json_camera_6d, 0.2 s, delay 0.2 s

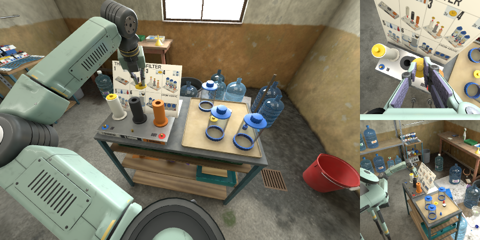R -180 -177 576, -8 37 92, 98 -15 14, 16. Camera 557, 0 -71 -70
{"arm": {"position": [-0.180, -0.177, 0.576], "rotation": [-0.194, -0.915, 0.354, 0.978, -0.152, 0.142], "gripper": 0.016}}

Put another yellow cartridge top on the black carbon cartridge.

{"arm": {"position": [-0.228, -0.145, 0.610], "rotation": [-0.252, -0.907, 0.337, 0.961, -0.193, 0.198], "gripper": 0.011}}
